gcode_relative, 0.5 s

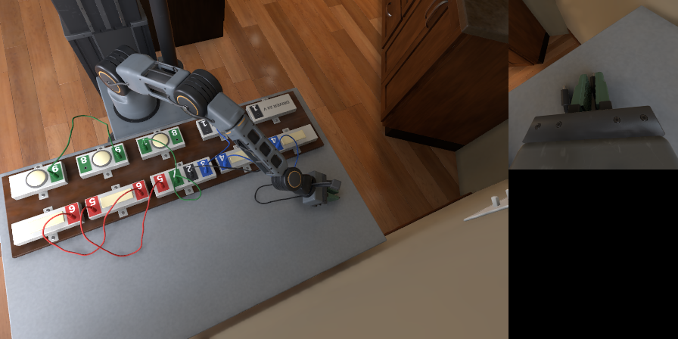R 638 472 10, 43 77 -47, 88 -48 0, 11. Base. Camera 774 31 867, -33 26 -91, 41 91 11

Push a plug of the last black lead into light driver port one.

G91 G1 X-1.4 Y-8.1 Z47.4 A0.2 B-0.3 C0.2 S0.4
